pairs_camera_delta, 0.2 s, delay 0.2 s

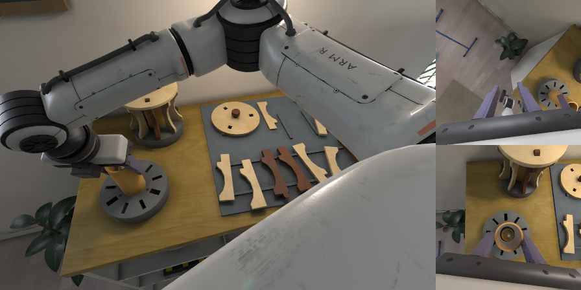R -230 60 488, -1 34 94, 100 -2 2, 61. L -483 85 301, 0 64 77, 47 -68 57, 50. Base. Head -32 50. Camera 533, 0 -64 -77

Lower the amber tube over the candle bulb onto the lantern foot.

R: position x=+0 y=+0 z=+0 rotation rx=+0.0 ry=-0.1 rz=+0.0 grip=+17 | L: position x=+0 y=+0 z=+0
